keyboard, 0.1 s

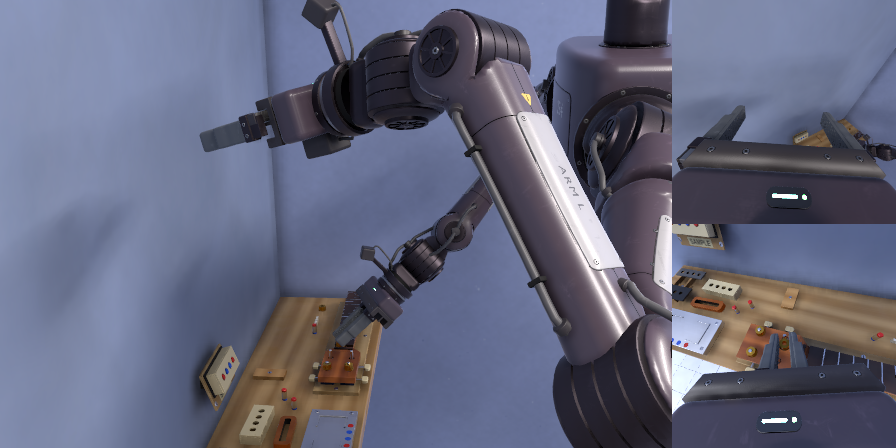R -11 668 1351, -75 64 -17, -22 0 98, 14. L -91 163 831, -71 29 64, 66 -5 75, 110. Base. Camera 1592, -1 31 95, 100 3 0

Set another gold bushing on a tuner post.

R> a5 f1 s1 x14
